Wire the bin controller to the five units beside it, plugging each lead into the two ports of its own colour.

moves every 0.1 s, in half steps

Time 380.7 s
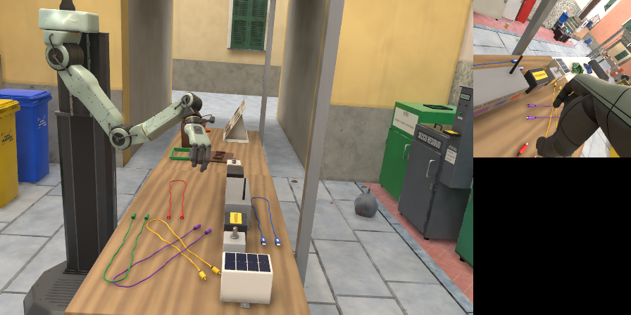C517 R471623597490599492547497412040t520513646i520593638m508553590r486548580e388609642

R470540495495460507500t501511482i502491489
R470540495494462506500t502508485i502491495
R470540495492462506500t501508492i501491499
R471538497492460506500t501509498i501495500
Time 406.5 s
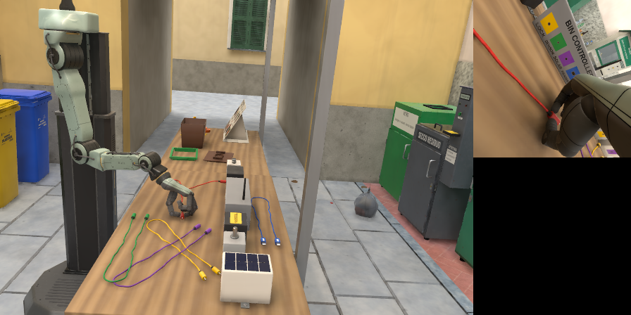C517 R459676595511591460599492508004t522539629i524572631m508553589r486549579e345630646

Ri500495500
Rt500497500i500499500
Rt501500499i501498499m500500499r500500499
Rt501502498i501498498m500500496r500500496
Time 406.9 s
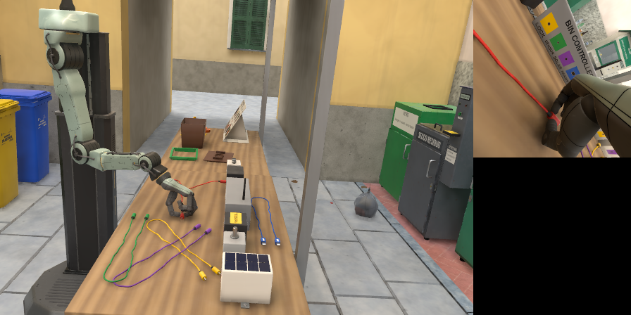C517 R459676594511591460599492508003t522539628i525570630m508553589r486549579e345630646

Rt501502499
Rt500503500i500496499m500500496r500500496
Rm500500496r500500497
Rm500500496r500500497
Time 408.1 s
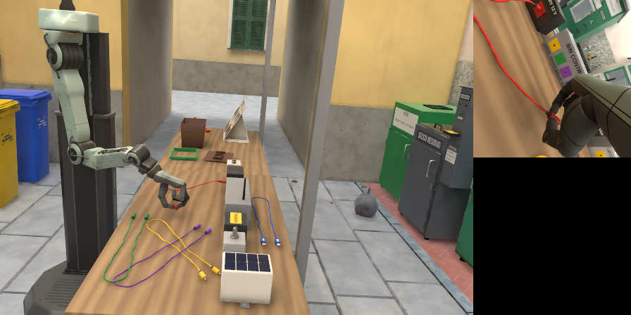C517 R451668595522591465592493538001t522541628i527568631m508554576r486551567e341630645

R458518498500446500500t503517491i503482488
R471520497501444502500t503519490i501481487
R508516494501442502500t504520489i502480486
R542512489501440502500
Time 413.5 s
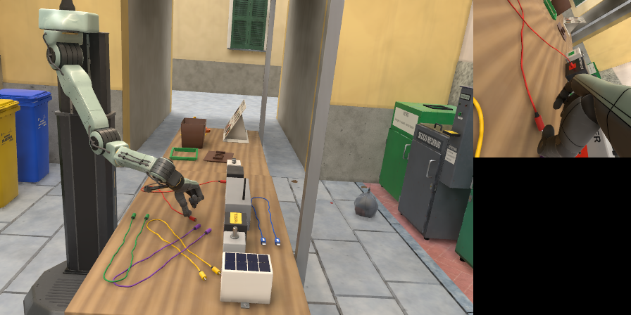C517 R470666592541591498521493598022t523527629i522584630m508552589r486548579e377608615

R502472499t499502499
hold
hold
hold
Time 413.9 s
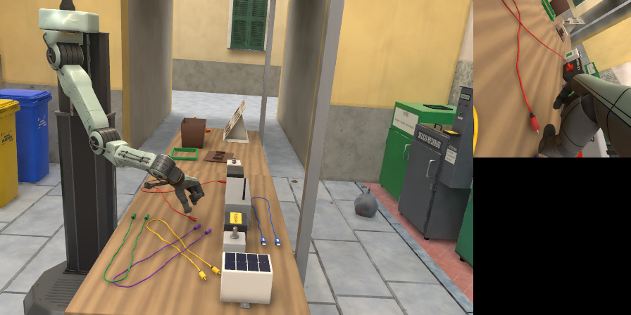C517 R470664592541591498521493598021t522528628i522584630m508552589r486548579e377607615

R498498501500502500500
R498498501501510502500t500503500i500497500
R500500500500518504500t500504500i500495500
R500502500501528506500t500504500
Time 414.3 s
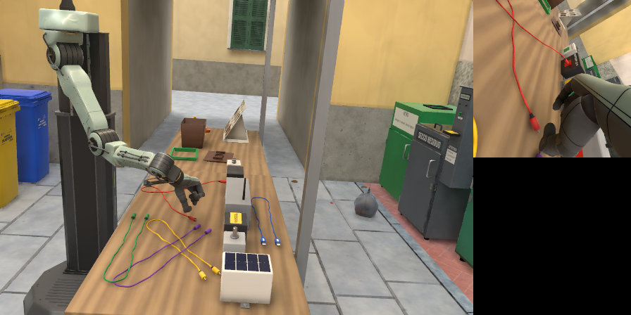C517 R470664592538592494531493595016t522531629i523581630m508552589r486548579e375609616

R498502501503540510500t500503500i500495500
R498500501506550511500i500497500
R498500501506558511500t500502500
R497500499508560511500t500503500
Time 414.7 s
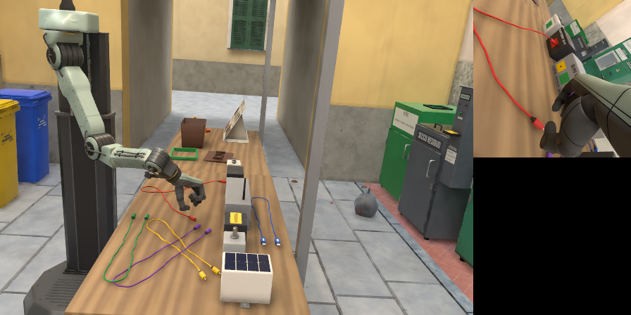C517 R469664592525596485566494575011t522534629i523578630m508552589r486548579e369616623

R499500498510560510500t501503499i501495499r500500499
R500502500509560509500t500499500i500499500r500500501
R498502501511560508500t500501500i500499500
R497500499512560505500t500500501i500502501r500500501
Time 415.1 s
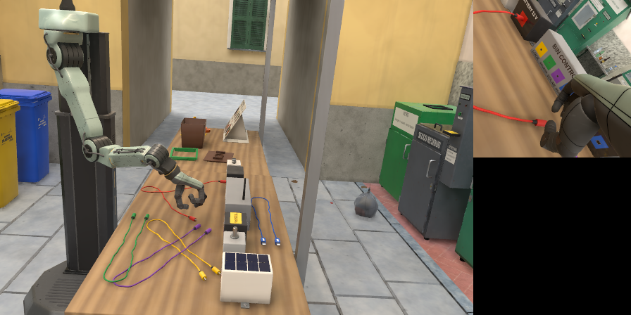C517 R468664591512598486593494536009t523536628i524576630m508552589r486548580e364620629

R497500499514562504500
R497500499514562504500
R498500501514560501500
R496502502513560500500
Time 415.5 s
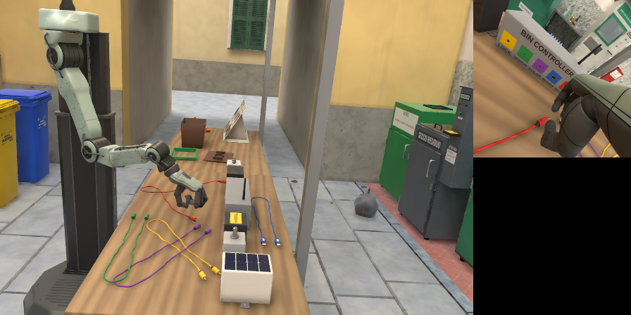C517 R467665591504600493599495489009t523536629i524577631m508552589r486548580e361623635

R496500500512560498500
R497500499513562495500
R496502502513562495500
R496500502512560493500
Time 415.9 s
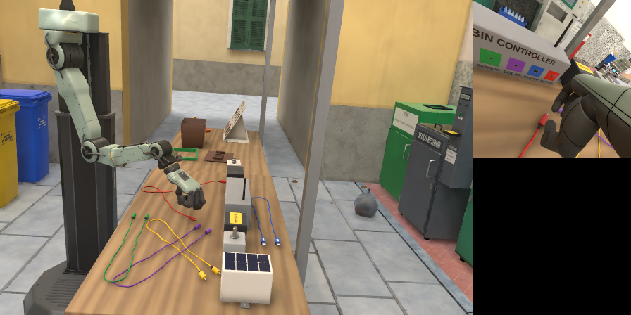C517 R467664592506600501583496444009t523536629i524577631m508552589r486548580e359625639

R496500502511560492500
R497502504511560492500
R497502504510562490500
R496502502508562489500
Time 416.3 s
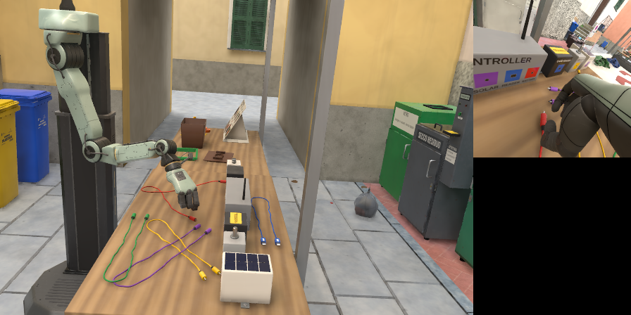C517 R466665592514599505553497415009t523536629i524577631m508552589r486548580e359625642

R496502502505560488500
R499500503504560486500
R499500503504562486500
R499502503502562487500
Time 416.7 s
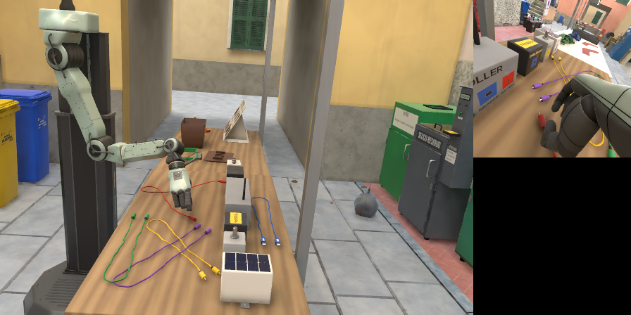C517 R466665592527596498502497400009t523536629i524577631m508552589r486548580e362624645

R500500504500560487500
R498500505499560485500
R500500504497558486500
R499502503497550490500
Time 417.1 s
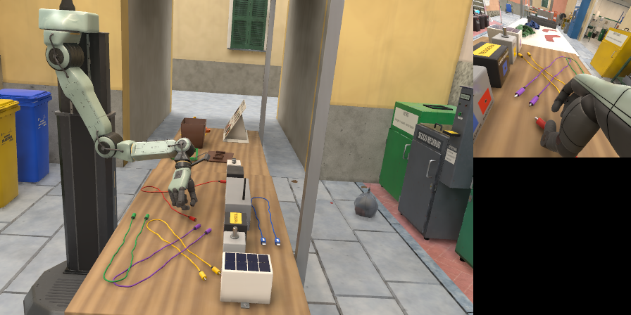C517 R466665593533593482458498409009t523536629i524577631m508552589r486548580e370621647

R497502504498542492500
R489502506497528495500
R482504509499512498500
R486504508500504500500
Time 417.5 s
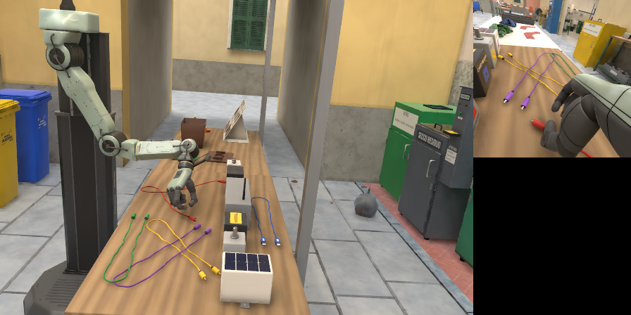C517 R464665594533591475443498418009t523536629i524577631m508552589r486548580e374619648

R495500503
hold
hold
R511514494500508500500
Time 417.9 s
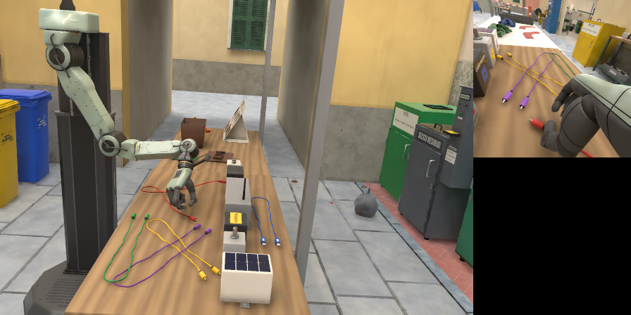C517 R464666594532591475442498419009t523536629i524577631m508552589r486548580e374619648

R519528490500516500500
R522540490501518502500
R520544491503516501500
R511538494502510499500
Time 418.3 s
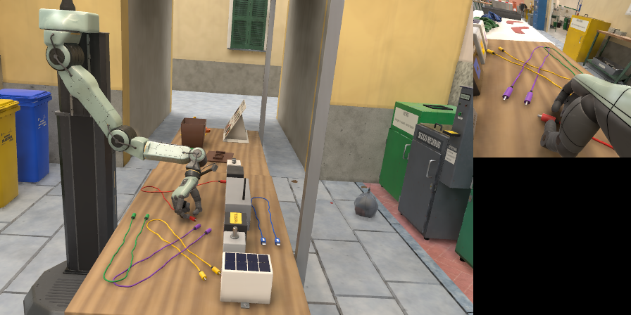C517 R468674592529592472433498426009t523536629i524577631m508552589r486548580e385612646

R502528499
R498514501
hold
Rt499499500
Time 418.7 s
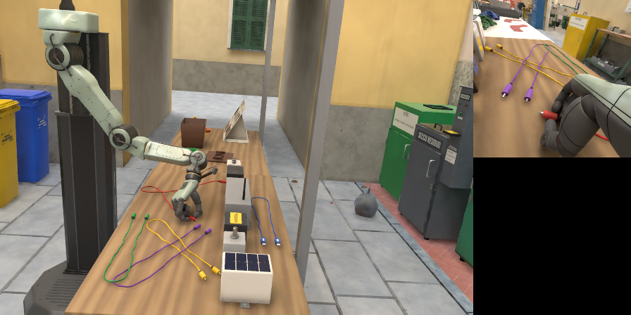C517 R468677592529591471432499427009t523536628i524577631m508552589r486548580e387610646

Rt498499500
R498504501t499501501i500498500
Rt499504501i500495500
hold
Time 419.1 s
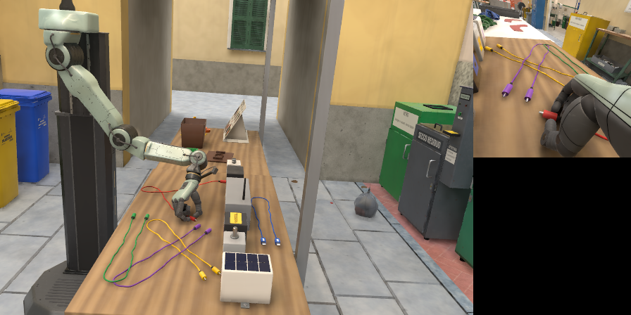C517 R468677592529591472432499427005t523538629i524573631m508552589r486548580e387611646

Ri500495500
Ri501495500
Rt499501500i500499500
Rt499499500i500499499r500500499
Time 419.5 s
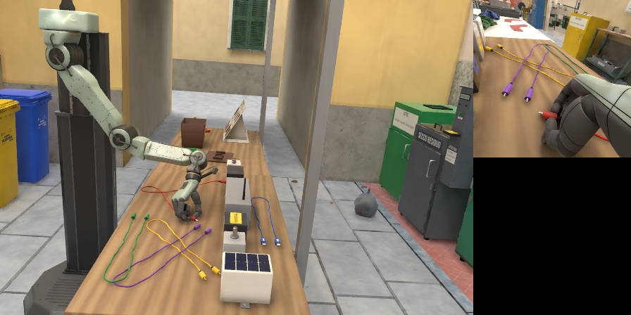C517 R468677592529591472432499427002t523540629i524570631m508552589r486548580e387611646

Rt499501499i500497498m500500497r500500496
Rm500500496
Rt500503499i501496498m500500496r500500496
Ri501496499m500500496r500500497
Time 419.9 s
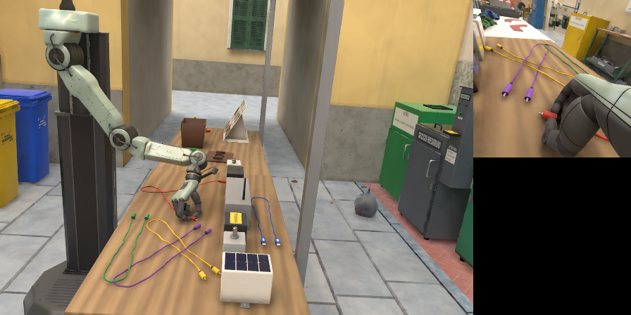C517 R468677592529591472432499427002t523540628i525569630m508552585r486548575e387611646

Rm500500496r500500497
Rm500500496r500501497
R497500499t500505499i501495498m500500497r500501497
R500484500t501512495i502489494m500501498r500501498
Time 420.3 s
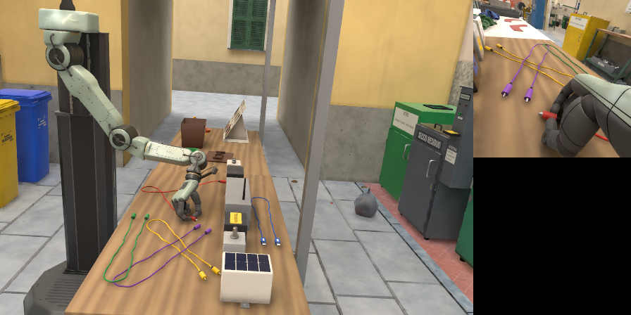C517 R468677592529591472432499427001t523540628i525568631m508552580r486549571e386611646

R502464499500498500500t502519491i503483490r500501498
R505452497500486500500t501515493i502487492m500501497r500501498
R510450493500472500500t500511496i501490495m500500497r500501497
R523460483500460500500t501511495i502489495m500501497
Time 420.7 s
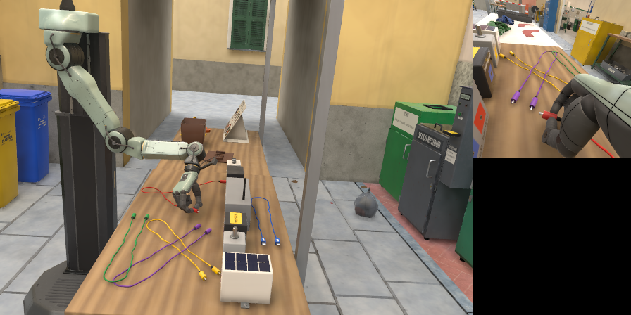C517 R470667591533592477443499418001t522541628i524568630m508553577r486551568e382614646

R535474477500452500500r500501498
R542482473499448498500t502514494i503487493
R544486472499448498500t502516492i503485491
R541494476499454498500t503518490i503483489
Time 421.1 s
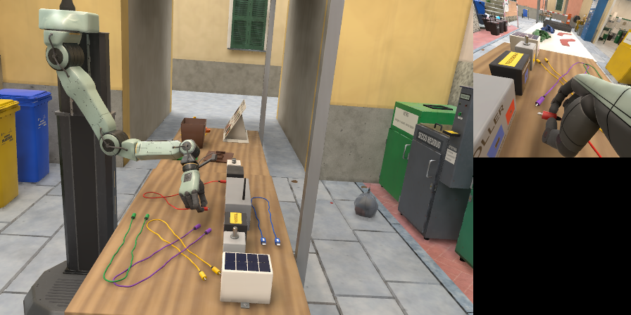C517 R480663585539592491478499402001t523541629i527567630m508554576r486551567e377617643

R539506479499464498500t503521488i502481488
R533520489499478498500t503523487i503480487
R523530497499490498500
R513520500
